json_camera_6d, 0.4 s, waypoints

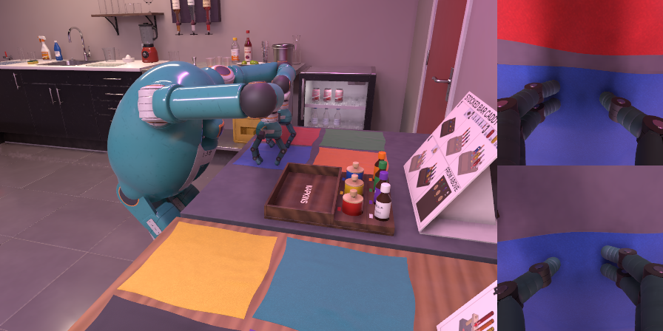R 71 -18 1260, 1 92 39, -95 -12 30, 46, tips 0 -32 145, 12 32 147, -12 31 147. L 125 -88 1425, 1 92 39, 95 11 -29, 45, tips 0 31 145, 12 -31 147, -12 -31 147. Base. Camera 485, -2 -92 -38
{"right": {"position": [0.071, -0.018, 1.260], "rotation": [-0.318, 0.371, -0.872, -0.948, -0.118, 0.296], "gripper": 0.046, "thumb": [0.000, -0.032, 0.145], "index": [0.012, 0.032, 0.147], "middle": [-0.012, 0.031, 0.147]}, "left": {"position": [0.125, -0.088, 1.425], "rotation": [0.314, -0.374, 0.873, 0.949, 0.111, -0.294], "gripper": 0.045, "thumb": [0.000, 0.031, 0.145], "index": [0.012, -0.031, 0.147], "middle": [-0.012, -0.031, 0.147]}, "base": [0.000, 0.000, 0.000]}

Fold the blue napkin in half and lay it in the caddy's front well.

{"right": {"position": [0.070, -0.015, 1.261], "rotation": [-0.318, 0.368, -0.874, -0.948, -0.123, 0.293], "gripper": 0.010, "thumb": [0.000, -0.009, 0.139], "index": [0.012, 0.013, 0.142], "middle": [-0.012, 0.013, 0.143]}, "left": {"position": [0.125, -0.086, 1.426], "rotation": [0.315, -0.373, 0.873, 0.949, 0.114, -0.293], "gripper": 0.013, "thumb": [0.000, 0.013, 0.141], "index": [0.012, -0.014, 0.144], "middle": [-0.012, -0.015, 0.143]}, "base": [0.000, 0.000, 0.000]}
